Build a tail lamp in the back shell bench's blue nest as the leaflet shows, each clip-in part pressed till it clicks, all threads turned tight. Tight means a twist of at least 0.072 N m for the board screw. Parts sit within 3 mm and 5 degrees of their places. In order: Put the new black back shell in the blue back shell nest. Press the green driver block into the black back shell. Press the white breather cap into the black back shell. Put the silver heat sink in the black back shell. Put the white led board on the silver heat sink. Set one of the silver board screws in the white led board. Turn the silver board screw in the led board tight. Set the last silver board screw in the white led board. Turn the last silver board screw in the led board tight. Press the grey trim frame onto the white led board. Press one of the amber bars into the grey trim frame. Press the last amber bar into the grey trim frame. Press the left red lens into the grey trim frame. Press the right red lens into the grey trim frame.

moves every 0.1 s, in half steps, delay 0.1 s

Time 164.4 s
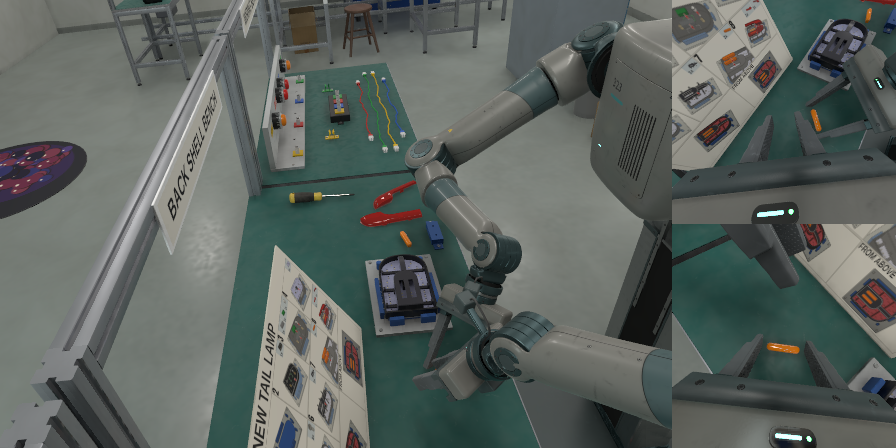C537 R536712394462584461428500570078e545652504 L524687379462581545576500565040e605595296

hold
R504498502500500500495
hold
hold
R501496502500500500495
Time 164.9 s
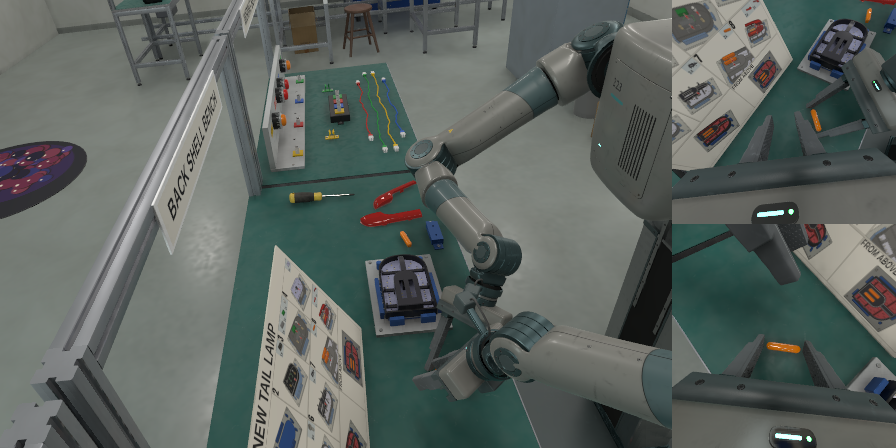C537 R536712394462584461428500570073e546652504 L524687379462581545576500565040e605595296

hold
R501498502500500500495
R501498502
R501498502500500500495
hold
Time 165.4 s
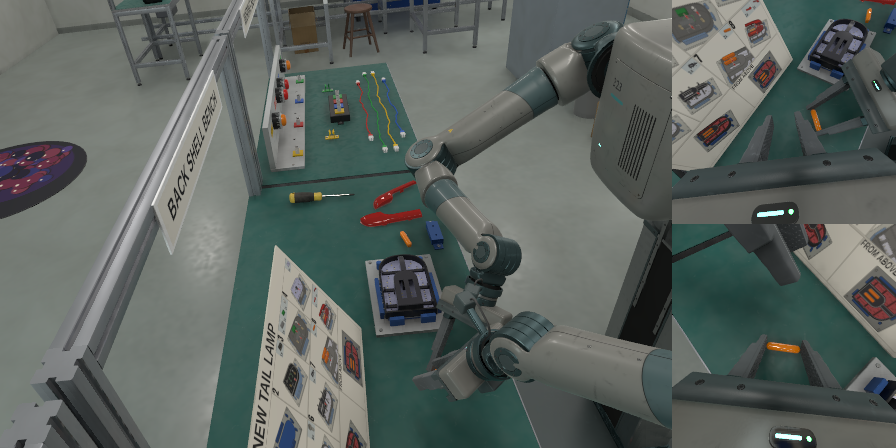C537 R536712393462584461428500570062e545652503 L524687379462581545576500565040e605595296

R501498502500500500495
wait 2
R498462514498506501500
R491430533498514501500
R477414572500530500500
R465424607500546500500
